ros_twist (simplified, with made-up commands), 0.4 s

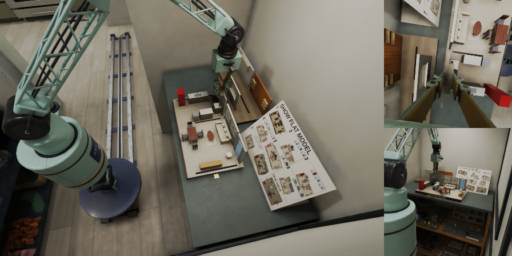R 893 76 164, -1 0 -100, -100 8 1, 23. Base. Camera 540 -605 949, 14 52 -84, 96 -28 -1

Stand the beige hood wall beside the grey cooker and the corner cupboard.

twist: {linear: {x: 0.000, y: 0.000, z: -0.001}, angular: {x: 0.01, y: 0.03, z: 0.00}}
gripper: {position: 0.034}
cmd_vel: {linear: {x: 0.000, y: 0.000}, angular: {z: 0.000}}
